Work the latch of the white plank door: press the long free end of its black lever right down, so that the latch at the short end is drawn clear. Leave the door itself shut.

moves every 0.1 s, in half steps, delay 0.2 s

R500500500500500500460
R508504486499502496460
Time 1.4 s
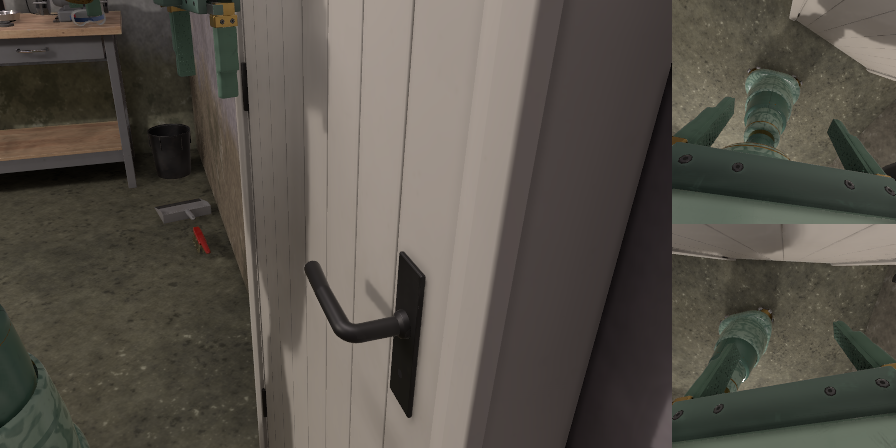C528 R463542415499600500556500417110e413513460 L401533492499600500556500417110e358466549

R520514466497504493460
R536524444493506487460 L498498498
R549534427492506481460e521564439
R555538418490508478466e516570428
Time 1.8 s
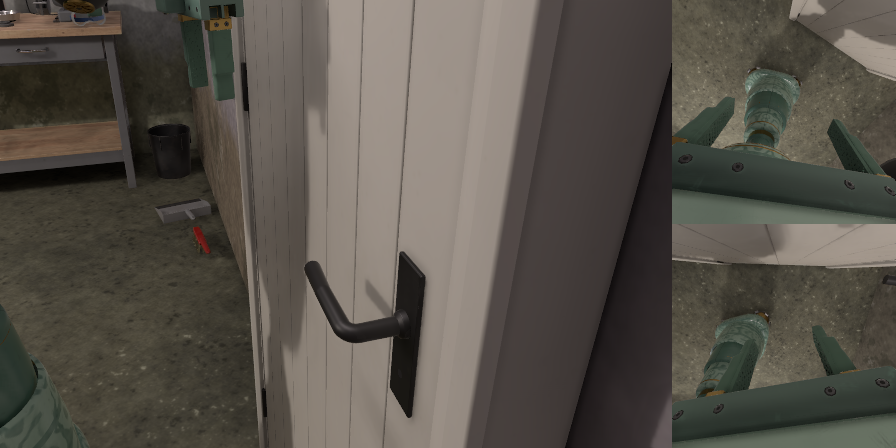C528 R466545410503600498554497416049e415516457 L401533492499600500556500417110e358466549

R557540416489510476500e511568422
R555540418489510476500e504572414
R555542418489508476500e496574405
R555544418489508474500e489568404 L500500500
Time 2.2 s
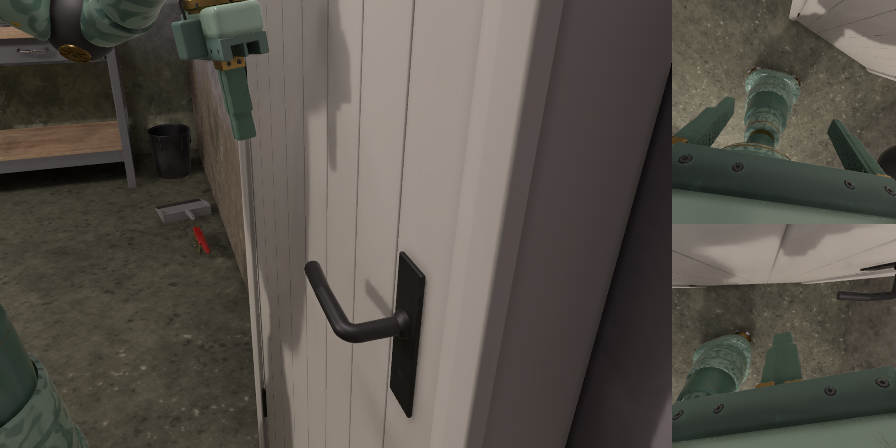C528 R477553394517598491548484414000e419529442 L401533492499600500555500417110e358466549

R554544420491508473500
R549542425491508475500
R544540434491510475500
R535532450491508477500
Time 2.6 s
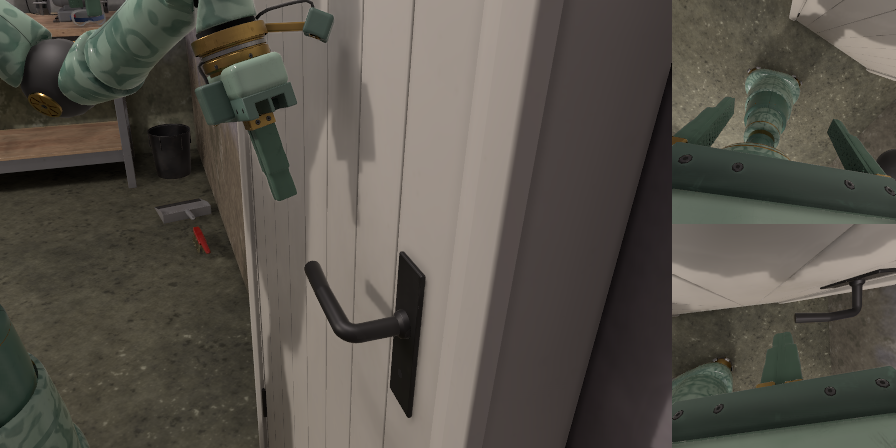C528 R489563377532593482538470413000e418542424 L401533492499600500556500417110e358466549

R524522465492506481500
R512512479495504487500
R504506491
hold
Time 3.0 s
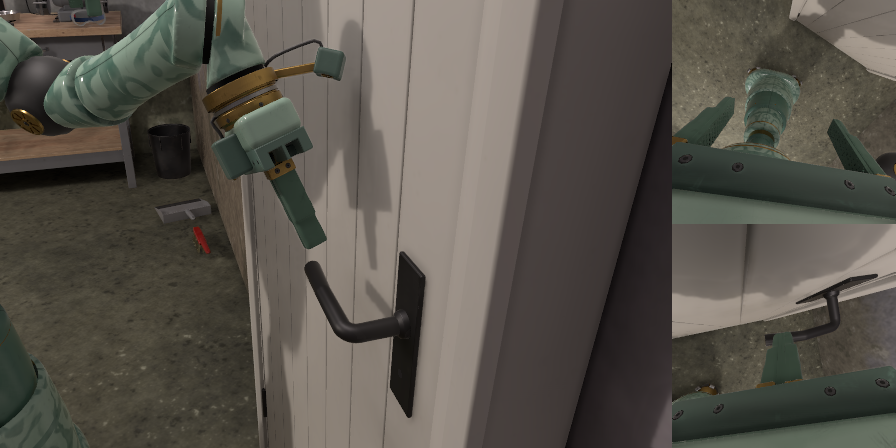C528 R495569367543587475529460413000e416546417 L401533492499600500556500417110e358466549

hold
R500518498
R499536496
R500544498500502500500
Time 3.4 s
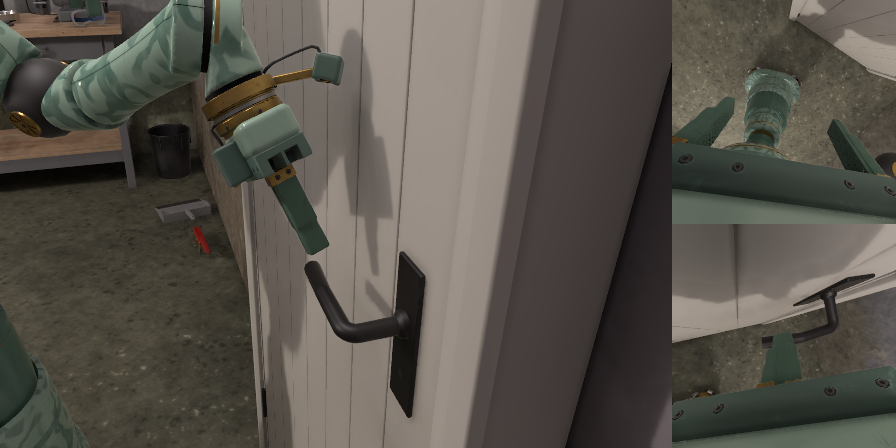C528 R496570366545586475528460413000e415547417 L401533492499600500556500417110e358466549

R502542498
R503556495
R506566491e489512486
R509570484e492512479
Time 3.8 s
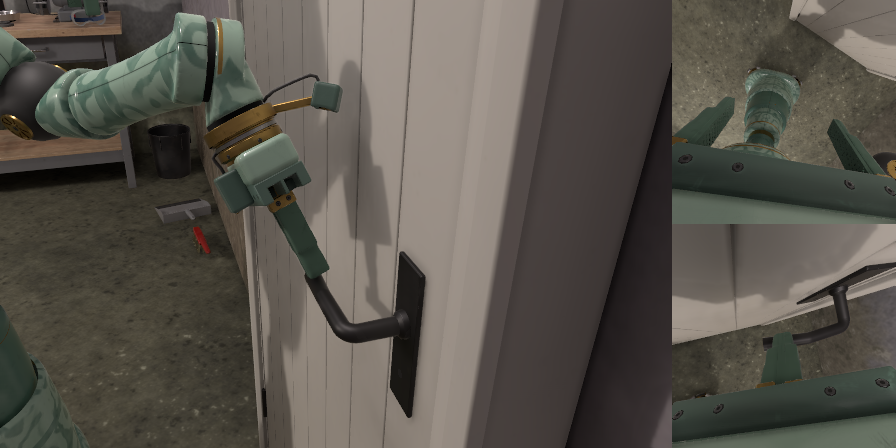C528 R496577366545585474527459413000e413548417 L400533492499600500556500417110e358466549

R510568478
R511562473
R513558473
R513550473
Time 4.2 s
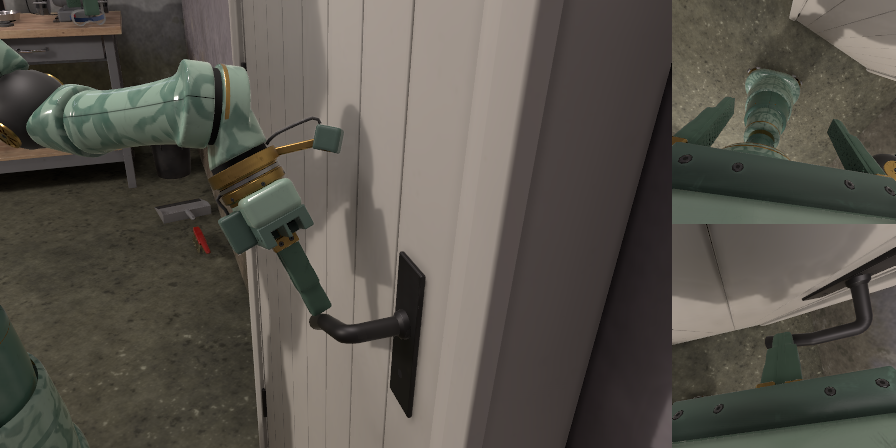C528 R496587364546585473527458413000e411550415 L400533493500600500556500417110e358466549

R512544475
R507508495500500502510
R507510493500500500505
hold
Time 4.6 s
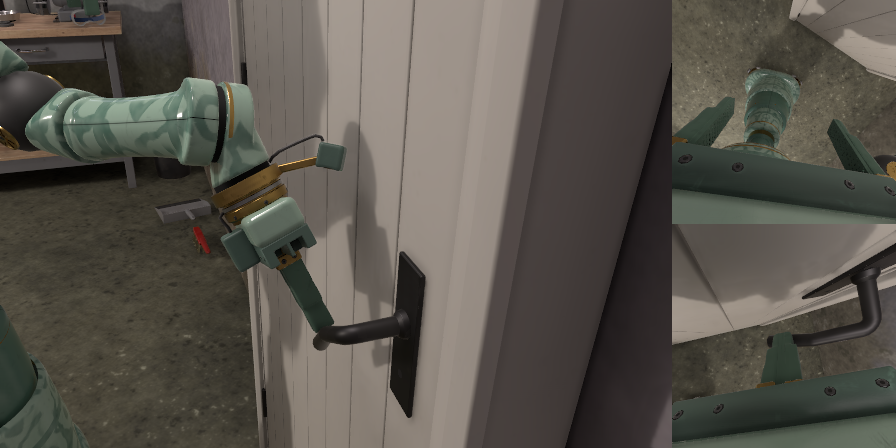C528 R497590363545585474527459413002e412550413 L400533493500600500556500417110e358466549

R509520486
R509520486500500502500
hold
R508518486
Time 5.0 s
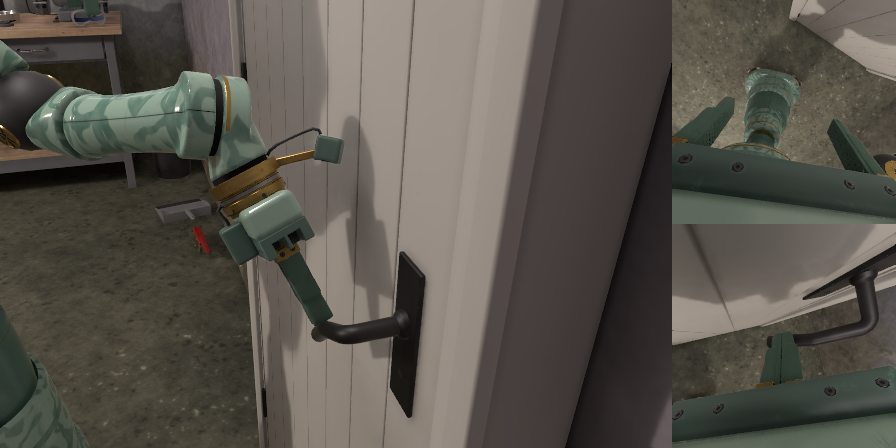C528 R496588363546585474527459413000e411550414 L400533493500600500556500417110e358466549

R508516486
R506514489
hold
R506514489
R504514489
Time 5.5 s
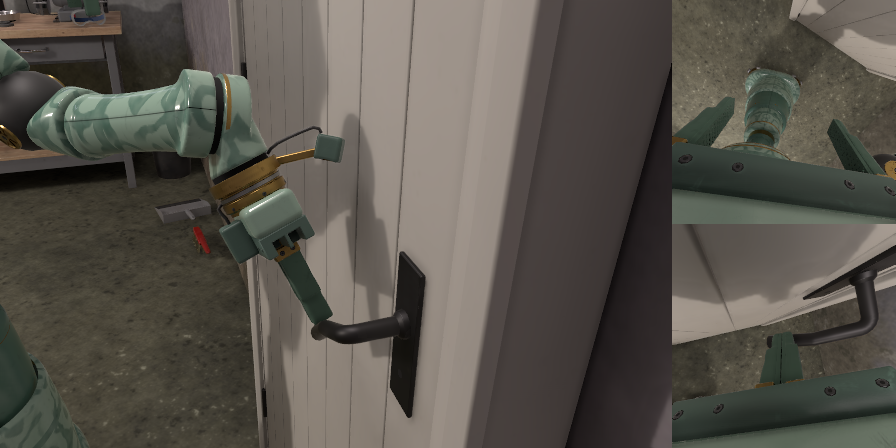C528 R496588364546585474527459413000e411550414 L400533493499600500556500417110e358466549

R504514489
R504514489
R504514491
hold
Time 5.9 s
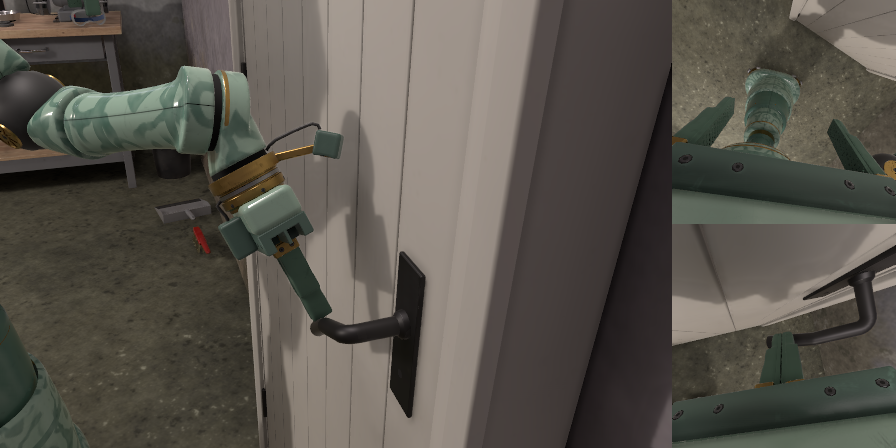C528 R496587364546585474527459413000e411550415 L400533493499600500556500417110e358466549

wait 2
R506520487
R508526486501500504500
R509530484
R509534484499500506500
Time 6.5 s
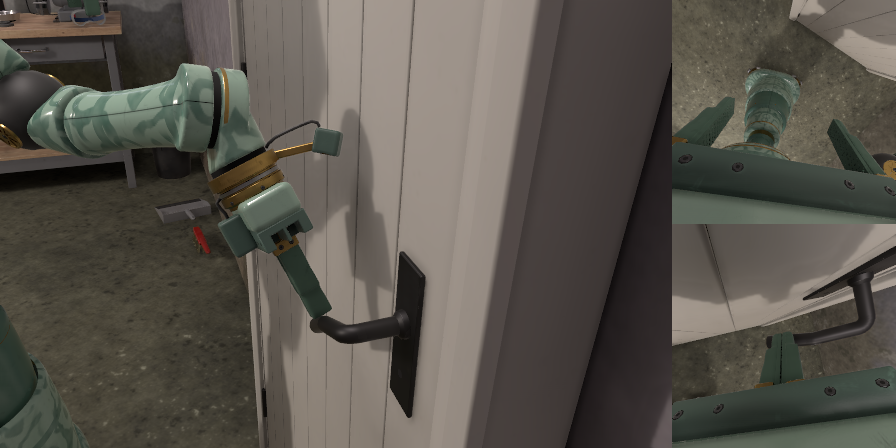C528 R496586364546585474527459413000e411550415 L400533492499600500556500417110e358466549

R511536484
R511536482
R511534482
R511536482
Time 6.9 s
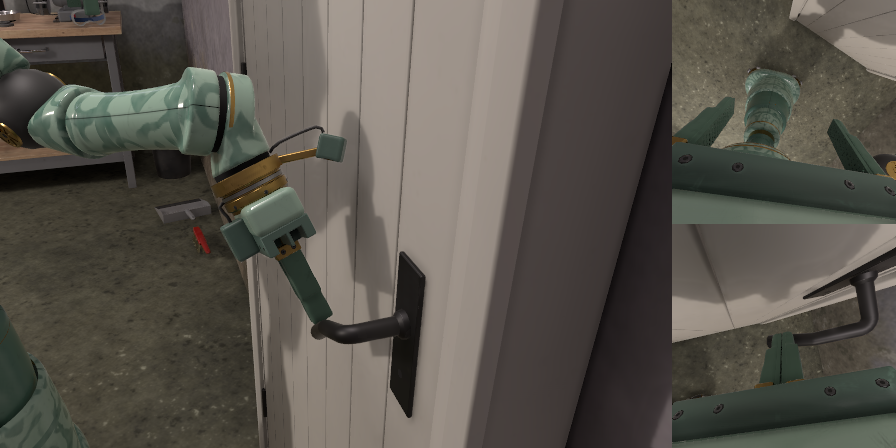C528 R496588363544586473528458413000e412550414 L400533493500600500556500417110e358466549

R512536479
R512538479
R512536479
R512540477
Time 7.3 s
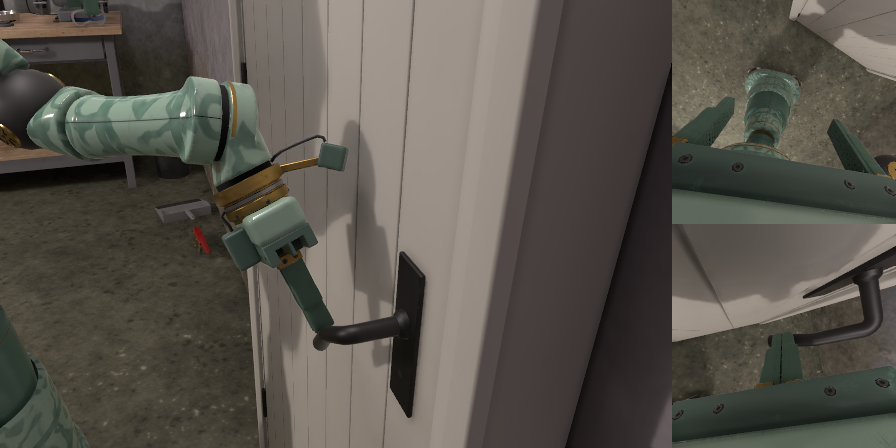C528 R497590362544586473528458413000e412550413 L400533493500600500556500417110e358466549

R514542477
hold
R509510492500500502500
hold
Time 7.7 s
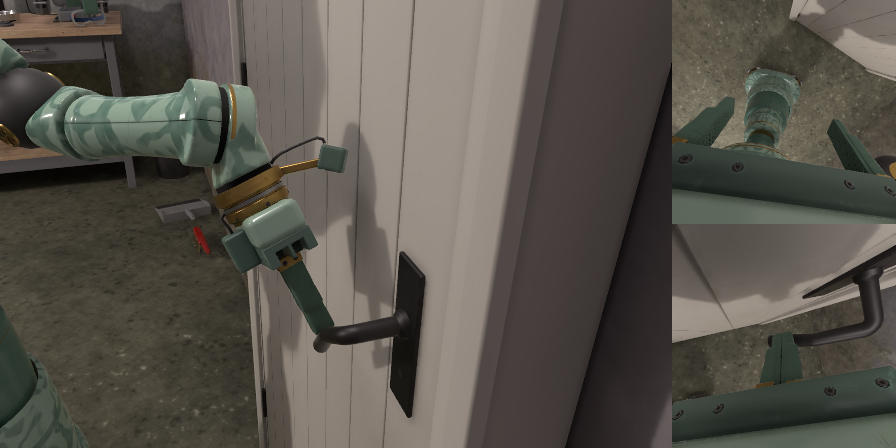C528 R497590362545585473528458413000e412550413 L399532493500600499556500417110e358466549

hold
hold
R511518486
hold
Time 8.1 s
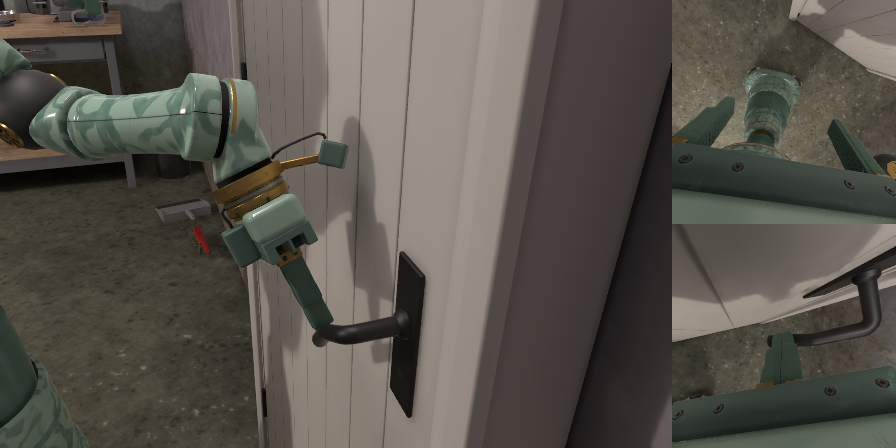C528 R497589363544586473528459413000e412550414 L400533492499600500555500417110e359466549

R511522482
R512530479500500500500
R514532477
hold
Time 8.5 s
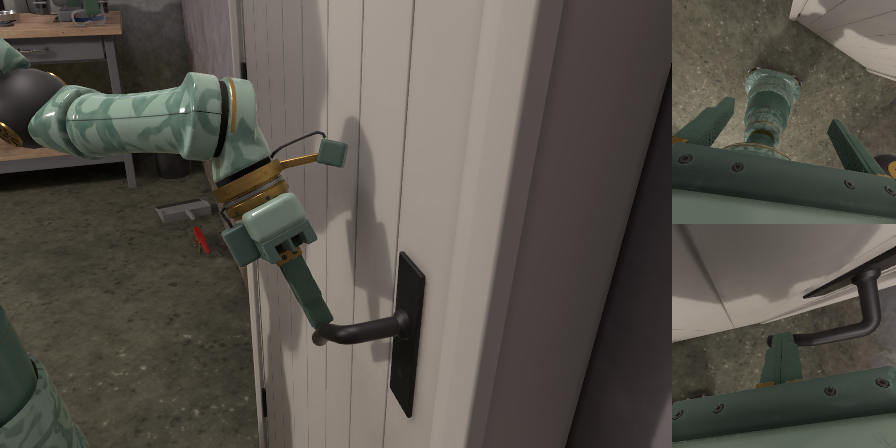C528 R497589363544586473528459413000e412550414 L400532493500600500556500417110e358466549

R513528481
R513526481
hold
hold
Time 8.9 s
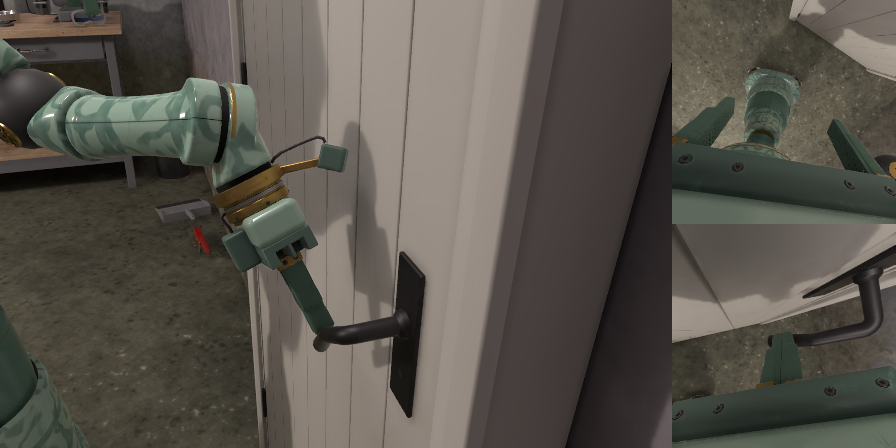C528 R497590362544586473528459413000e412550413 L400532493500600500556500417110e358466549

R510518488
R507508495
R505492503
R503480506
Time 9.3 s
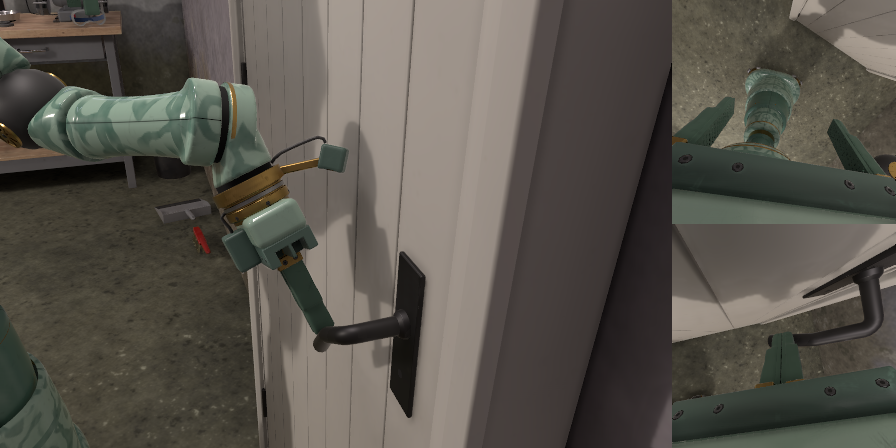C528 R497589362544586473527459413000e412550413 L400533492500600500555500417110e358466549

R503474506
R505470503
R504472499e504496497
R505476495
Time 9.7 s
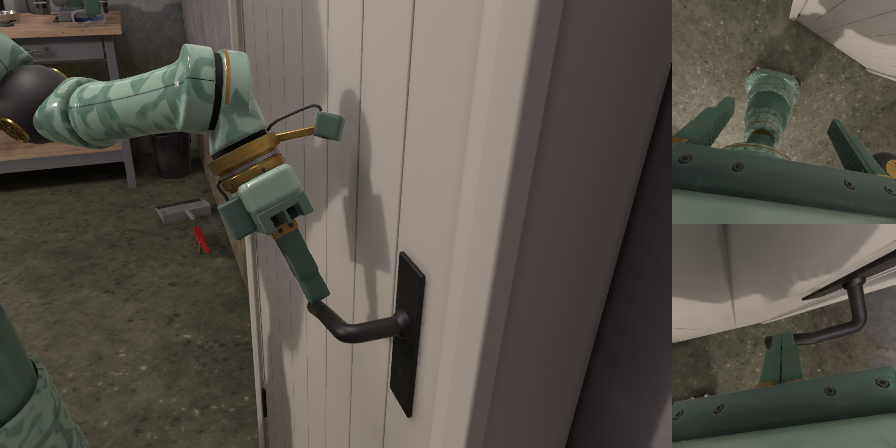C528 R496582366544586473527459413000e412549417 L400533492499600500556500417110e358466549

R505484493
R505488493
R504484491
R502476491
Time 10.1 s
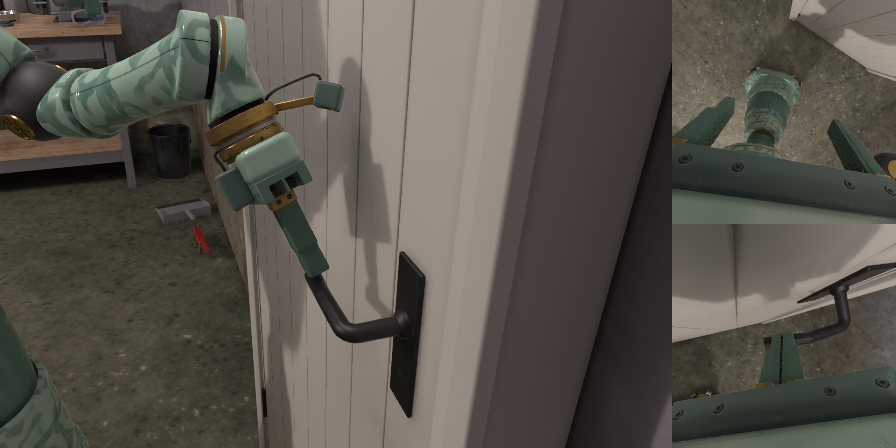C528 R496576366544586474527459413000e413548417 L400533492499600500556500417110e358466549

R503476493
hold
hold
L498500500
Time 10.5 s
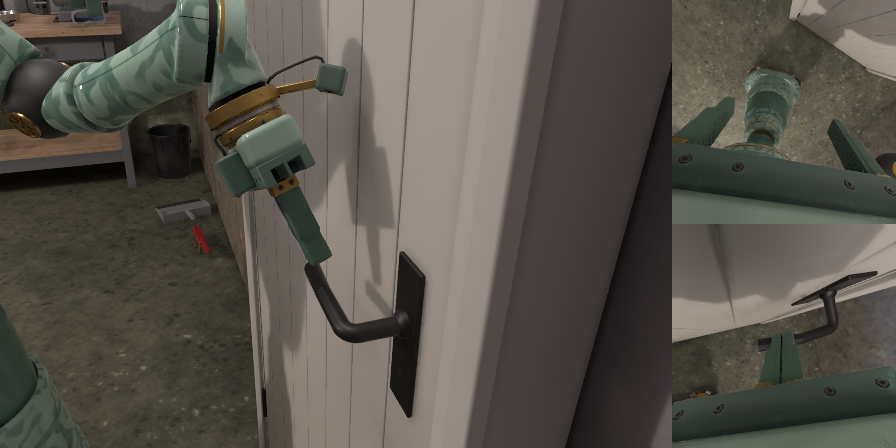C528 R496571365544586474528459413000e415547417 L401533492499600500555500417110e358466549

R500500500500500500540
R494486503500500500540
R483464509500500500540
R474444515500500500540
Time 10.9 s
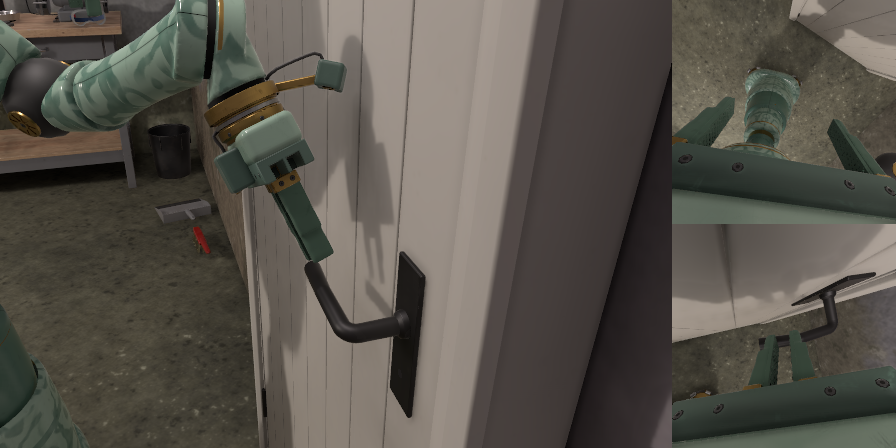C528 R496571365544586473528459413015e415547417 L401533492499600500556500417110e358466549

R467430519500500500540
R469434516500500500534
R478450512e508492509
R487472507
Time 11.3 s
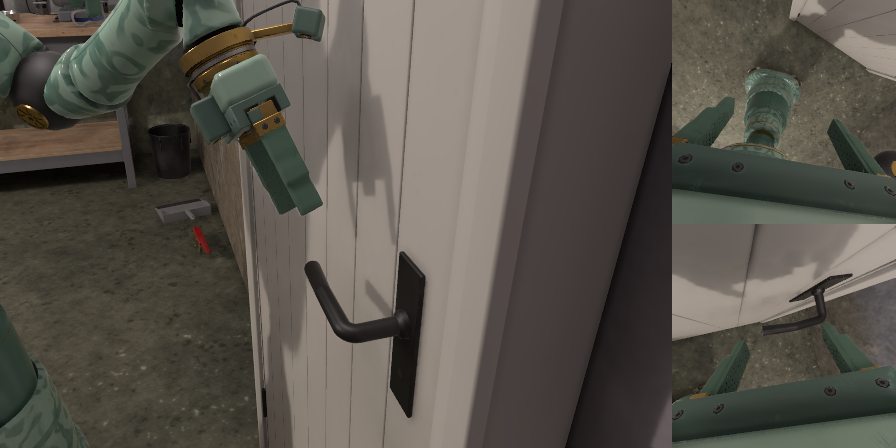C528 R491558369545585473528458413100e415546420 L401533492499600500556500417110e358466549

R494488501
hold
hold
hold
